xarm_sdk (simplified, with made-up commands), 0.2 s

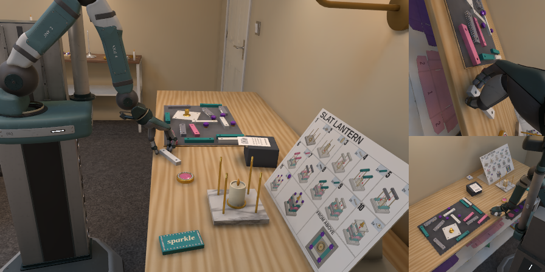R 68 446 16, 26 10 -96, -33 94 1, 35, tips 16 22 124, 21 71 125, 4 72 125. Base. Camera 1156 249 545, -87 29 -39, 29 95 5
arm.set_servo_cartesian([68.0, 445.9, 16.2, 179.5, 16.2, -160.9])
arm.set_gripper_position(306)
arm.move_thumb(15.6, 22.3, 124.1)
arm.move_index(20.9, 71.4, 125.0)
arm.move_middle(4.2, 72.3, 125.1)
base.move(0.0, 0.0, 0.0)

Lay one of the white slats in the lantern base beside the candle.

arm.set_servo_cartesian([68.7, 445.5, 15.2, 179.5, 16.3, -160.8])
arm.set_gripper_position(309)
arm.move_thumb(15.4, 22.7, 124.4)
arm.move_index(21.0, 72.2, 125.1)
